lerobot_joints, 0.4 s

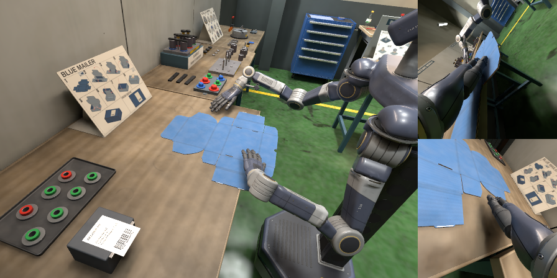R joints 40 57 -41 56 74 -80 -61, 617 -273 832, 8 11 -99, 55 82 14, 30, tips 56 104 74, 27 144 97, 5 153 102, -18 145 97, -40 124 85. L joints 75 25 -64 101 82 -89 -88, 424 164 817, 35 -34 -87, 2 94 -35, 30, tips 55 -104 75, 27 -144 97, 4 -154 102, -18 -145 97, -40 -123 85. Torso joints 495. Base. Camera 424 839 1481, 20 -77 -61, -95 -30 8
{"right_j1.pos": 40.0, "right_j2.pos": 57.3, "right_j3.pos": -40.9, "right_j4.pos": 55.8, "right_j5.pos": 73.5, "right_j6.pos": -80.3, "right_j7.pos": -61.3, "right_grip.pos": 31, "right_thumb_x.pos": 55.9, "right_thumb_y.pos": 103.7, "right_thumb_z.pos": 74.0, "right_index_x.pos": 26.7, "right_index_y.pos": 143.6, "right_index_z.pos": 96.6, "right_middle_x.pos": 4.5, "right_middle_y.pos": 153.0, "right_middle_z.pos": 102.3, "right_ring_x.pos": -17.7, "right_ring_y.pos": 144.9, "right_ring_z.pos": 97.1, "right_little_x.pos": -39.6, "right_little_y.pos": 123.6, "right_little_z.pos": 84.8, "left_j1.pos": 75.3, "left_j2.pos": 24.9, "left_j3.pos": -64.1, "left_j4.pos": 101.4, "left_j5.pos": 82.1, "left_j6.pos": -89.2, "left_j7.pos": -87.9, "left_grip.pos": 31, "left_thumb_x.pos": 55.5, "left_thumb_y.pos": -103.7, "left_thumb_z.pos": 74.6, "left_index_x.pos": 26.7, "left_index_y.pos": -143.6, "left_index_z.pos": 96.6, "left_middle_x.pos": 4.5, "left_middle_y.pos": -153.7, "left_middle_z.pos": 101.8, "left_ring_x.pos": -17.5, "left_ring_y.pos": -145.1, "left_ring_z.pos": 97.3, "left_little_x.pos": -40.0, "left_little_y.pos": -122.7, "left_little_z.pos": 85.3, "t1.pos": 494.9, "forward.pos": 0.0, "left.pos": 0.0, "turn_left.pos": 0.0}

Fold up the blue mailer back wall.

{"right_j1.pos": 40.1, "right_j2.pos": 57.2, "right_j3.pos": -40.9, "right_j4.pos": 55.8, "right_j5.pos": 73.5, "right_j6.pos": -80.3, "right_j7.pos": -61.4, "right_grip.pos": 31, "right_thumb_x.pos": 55.9, "right_thumb_y.pos": 103.7, "right_thumb_z.pos": 74.1, "right_index_x.pos": 26.7, "right_index_y.pos": 143.6, "right_index_z.pos": 96.6, "right_middle_x.pos": 4.5, "right_middle_y.pos": 153.0, "right_middle_z.pos": 102.3, "right_ring_x.pos": -17.8, "right_ring_y.pos": 144.9, "right_ring_z.pos": 97.1, "right_little_x.pos": -39.7, "right_little_y.pos": 124.5, "right_little_z.pos": 84.0, "left_j1.pos": 76.4, "left_j2.pos": 24.1, "left_j3.pos": -64.6, "left_j4.pos": 101.6, "left_j5.pos": 82.0, "left_j6.pos": -88.7, "left_j7.pos": -89.6, "left_grip.pos": 31, "left_thumb_x.pos": 55.5, "left_thumb_y.pos": -103.7, "left_thumb_z.pos": 74.5, "left_index_x.pos": 26.7, "left_index_y.pos": -143.6, "left_index_z.pos": 96.5, "left_middle_x.pos": 4.5, "left_middle_y.pos": -152.8, "left_middle_z.pos": 102.7, "left_ring_x.pos": -17.5, "left_ring_y.pos": -145.1, "left_ring_z.pos": 97.3, "left_little_x.pos": -40.1, "left_little_y.pos": -122.6, "left_little_z.pos": 85.5, "t1.pos": 494.8, "forward.pos": 0.0, "left.pos": 0.2, "turn_left.pos": 0.0}
